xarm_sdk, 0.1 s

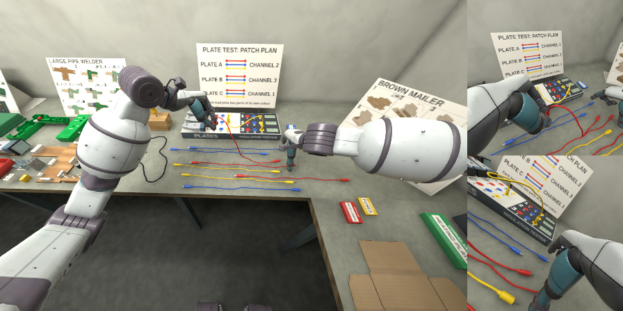R 669 -212 827, 6 -4 -100, 100 1 6, 85, tips 22 -14 152, 21 129 153, 9 55 92. L 678 99 977, -10 -50 -86, -99 13 4, 0, tips 22 -45 153, 25 -71 155, 9 -56 78. Base. Camera 222 3 1352, 63 3 -78, 4 -100 0
right.set_servo_cartesian([668.6, -212.3, 827.5, 176.6, 2.3, 90.5])
right.set_gripper_position(608)
right.move_thumb(21.7, -13.7, 151.9)
right.move_index(21.5, 129.1, 152.6)
right.move_middle(8.8, 54.6, 92.5)
left.set_servo_cartesian([678.4, 99.4, 976.6, 177.6, -30.8, -96.3])
left.set_gripper_position(0)
left.move_thumb(22.0, -45.5, 152.9)
left.move_index(25.0, -71.5, 154.5)
left.move_middle(8.7, -56.0, 78.4)
base.move(0.0, 0.0, 0.0)

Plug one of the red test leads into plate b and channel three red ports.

right.set_servo_cartesian([668.6, -212.4, 827.4, 176.6, 2.3, 90.5])
right.set_gripper_position(602)
right.move_thumb(21.6, -11.9, 152.3)
right.move_index(21.5, 128.0, 153.2)
right.move_middle(8.8, 54.6, 92.6)
left.move_thumb(25.2, -61.5, 147.8)
left.move_index(27.1, -57.0, 149.2)
left.move_middle(8.7, -56.0, 78.2)
